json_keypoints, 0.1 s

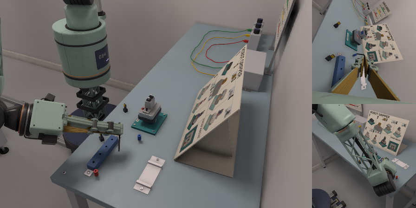R 600 -590 104, 70 61 -38, 59 -20 78, 3. Camera 928 -1038 629, -31 73 -61, 91 41 2
{"arm": {"points": [515.7, -662.8, 149.5, 592.7, -587.8, 94.9, 606.5, -592.4, 112.9]}}

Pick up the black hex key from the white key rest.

{"arm": {"points": [487.2, -651.0, 130.3, 577.7, -578.1, 98.9, 588.9, -589.4, 111.0]}}
